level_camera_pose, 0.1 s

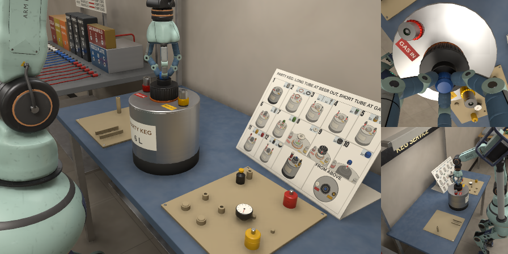R -77 276 941, 0 100 0, 92 0 -39, 20, tips 0 -18 145, 15 10 145, -15 9 145. Base. Camera 556, 0 43 90, 100 -1 0
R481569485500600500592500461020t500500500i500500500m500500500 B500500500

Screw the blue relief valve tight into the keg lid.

R481569485500600500592500460005t500507497i489493494m511492494
